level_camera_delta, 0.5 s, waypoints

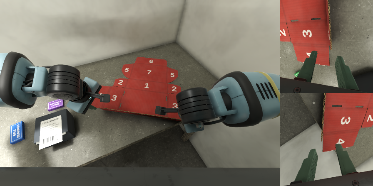R 175 429 225, 25 90 36, -16 -32 93, 36. L -176 428 286, 5 94 35, -45 33 -83, 36. Base. Head 0 52. Camera 545, 0 79 62, 100 0 0

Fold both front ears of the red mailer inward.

R502537510498500500496 L505536509497501501496 B500500500 E500499
